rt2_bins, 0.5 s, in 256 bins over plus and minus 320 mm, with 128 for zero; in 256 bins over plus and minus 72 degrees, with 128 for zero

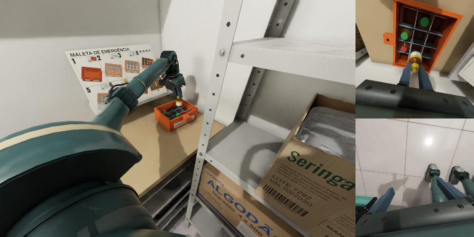R -104 -301 478, -1 0 -100, -31 95 0, 110. L 566 542 994, 28 -3 -96, 12 99 0, 20. Base. Head 46 35. Camera 91 63 1314, 57 58 -58, 72 -70 0

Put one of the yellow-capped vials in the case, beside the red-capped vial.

0 128 128 128 128 128 128 0 128 128 105 129 127 128 255 128 128 128 128 128
